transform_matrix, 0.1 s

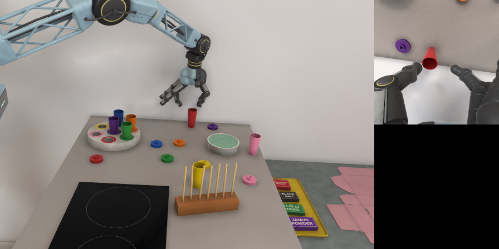R 880 340 126, 1 14 -99, -99 13 1, 64, tips 0 -45 176, 30 124 157, 0 42 178, -30 122 160. Camera 452 -1009 687, 27 86 -43, 96 -27 7
matrix: -0.132 -0.991 0.007 0.880 -0.981 0.131 0.144 0.340 -0.143 0.012 -0.990 0.126; gripper: 0.064; thumb: 0.000 -0.045 0.176; index: 0.030 0.124 0.157; middle: 0.000 0.042 0.178; ring: -0.030 0.122 0.160

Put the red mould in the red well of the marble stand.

matrix: -0.131 -0.991 0.014 0.896 -0.982 0.131 0.139 0.347 -0.139 0.004 -0.990 0.120; middle: 0.000 0.043 0.178; ring: -0.030 0.125 0.156
